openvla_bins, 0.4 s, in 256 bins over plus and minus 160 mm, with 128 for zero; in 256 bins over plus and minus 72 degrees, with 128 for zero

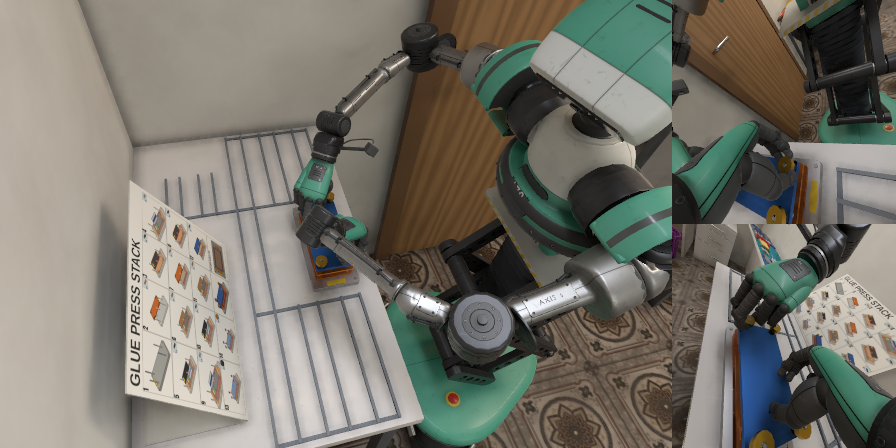R -46 -20 1127, -9 69 72, -34 65 -68, 38, tips 15 20 124, 24 73 125, 6 73 125, -10 40 66, -21 39 60. L 30 72 1055, -6 62 78, -64 58 -50, 15, tips 16 -31 124, 24 -61 125, 6 -63 124, -10 -43 56, -22 -42 51. Base. Camera 948, 6 -62 -78

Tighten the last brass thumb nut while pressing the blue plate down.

128 128 128 128 128 128 94 129 129 128 128 128 128 128 128 128 128 128 128 128 128 128 127 129 127 128 128 128 5 132 149 138 130 119 132 128 119 132 128 128 128 128 128 128 128 128 128
